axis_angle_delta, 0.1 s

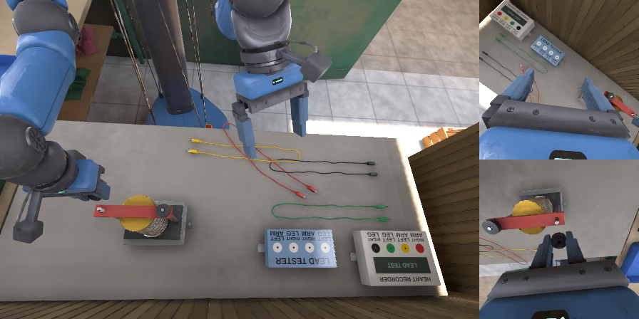R 652 -215 290, 0 0 -100, -21 -98 0, 28. L 685 140 425, 58 10 -81, 18 -98 1, 94. Camera 835 -9 780, -33 20 -92, 29 95 10

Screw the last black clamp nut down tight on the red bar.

right position: 1.9 -0.5 -0.1; rotation: 0.00 -0.47 -0.88 0.1; gripper: 0.0
left position: 0.0 0.0 0.0
